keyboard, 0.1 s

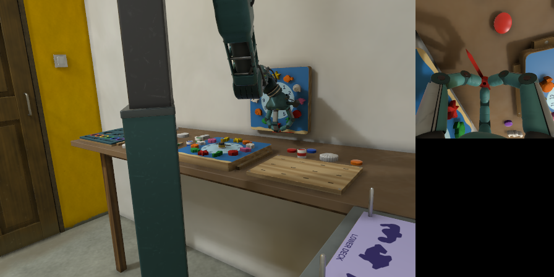R 275 264 1214, 0 100 0, -100 0 -9, 16, tips 0 -16 136, 13 8 136, -15 9 136. Base. Camera 325, -1 22 97, 100 6 0

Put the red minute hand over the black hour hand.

> a12 r10 s15 x15
